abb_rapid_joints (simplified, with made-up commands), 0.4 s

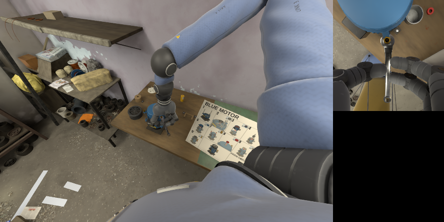R joints 118 35 -120 143 -64 4 -74, 479 -145 174, 1 0 -100, -5 -100 0, 3, tips 0 -14 159, 15 12 161, -15 12 161. Torso joints 748. Base. Head -20 49. Camera 130 -33 711, 61 -22 -76, -34 -94 0
MoveAbsJ [118.4,34.6,-119.8,142.9,-64.4,3.6,-73.7], v10, fine, tool0;
g_MoveTo 3.5;
Set_thumb [0.0,-14.1,159.2];
Set_index [15.2,11.6,160.6];
Set_middle [-15.2,12.0,160.7];
Set_torso [748.5];
Set_base [0.0,0.0,0.0];
Set_head [-19.7,49.0];

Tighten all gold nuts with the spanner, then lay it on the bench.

MoveAbsJ [118.3,33.8,-119.4,143.1,-64.5,3.3,-69.3], v10, fine, tool0;
g_MoveTo 0.0;
Set_thumb [0.0,-11.8,157.5];
Set_index [15.2,7.7,158.5];
Set_middle [-15.2,8.6,159.3];
Set_head [-19.7,48.9];
